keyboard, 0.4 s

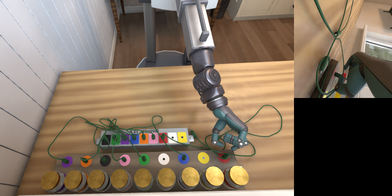R 224 529 149, -29 46 -84, 94 -1 -33, 7, tips 18 29 104, 18 66 105, 6 36 86, -9 31 78, -18 32 70. Base. Camera 582, -4 83 56, 100 5 0

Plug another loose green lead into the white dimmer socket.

> d10 r24 w19 i2 l1 x1
